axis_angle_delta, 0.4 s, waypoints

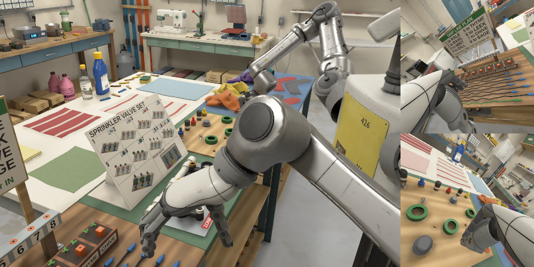R 298 -627 955, 0 -1 -100, 41 -91 1, 0, tips 17 43 134, 18 56 135, 6 47 79, -11 43 71. L 561 333 1179, 0 0 -100, -100 0 0, 104, tips 9 10 133, 25 -112 135, 7 -113 135, -11 -113 131. Base. Camera 560 717 1567, -4 -89 -46, -100 4 1

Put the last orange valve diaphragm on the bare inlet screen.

right position: -0.6 -0.8 0.7; rotation: 0.28 0.02 -0.96 0.8; thumb: 0.0 -0.1 -0.1; index: 0.0 0.0 0.0; middle: 0.1 0.0 -0.3; ring: 0.0 0.0 -0.3
left position: 0.0 0.0 0.0; rotation: -0.37 -0.93 -0.05 0.1
base: 0.0 0.0 0.0
